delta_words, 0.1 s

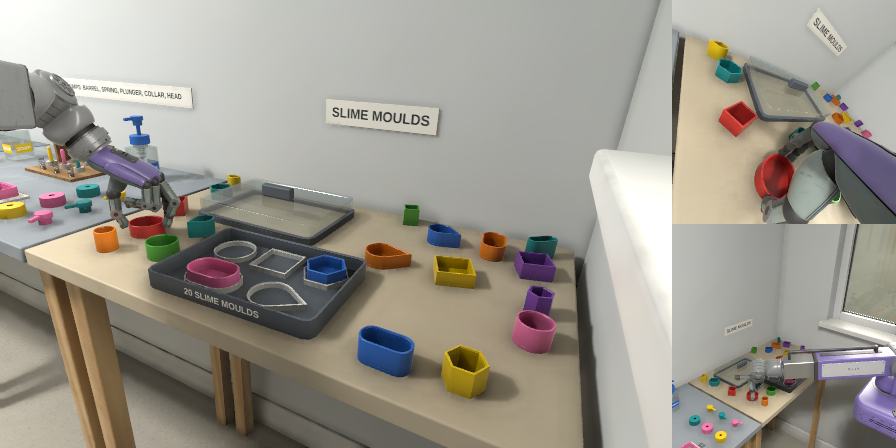R -323 266 660, 0 100 0, 98 0 22, 55, tips 15 11 122, 23 82 123, 6 82 123, -9 31 78, -19 32 70. Base. Camera 293, 1 37 93, 100 -3 0

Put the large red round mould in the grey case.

R right 19 up 23 near 8 close 16t500505500m500497499r500499498l501500499
